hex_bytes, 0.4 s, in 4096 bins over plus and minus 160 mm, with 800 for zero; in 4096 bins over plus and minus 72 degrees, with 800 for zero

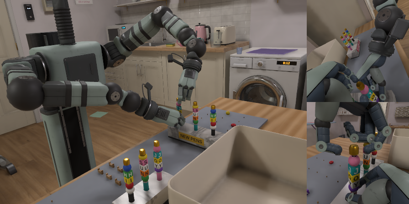R 68 343 768, 45 67 59, 79 0 -61, 1, tips 14 29 104, 14 47 105, 6 38 53, -8 36 47. L 68 268 767, -26 96 5, 18 0 98, 17, tips 14 -19 90, 14 -60 91, 5 -36 62, -8 -33 55. Base. Camera 410, -3 32 95, 100 8 0

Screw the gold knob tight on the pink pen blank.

800800800800800800FFF8008008008008008008008008008008008008017FD7E18A0803588C9E800800800800800800800800800800800800800800800
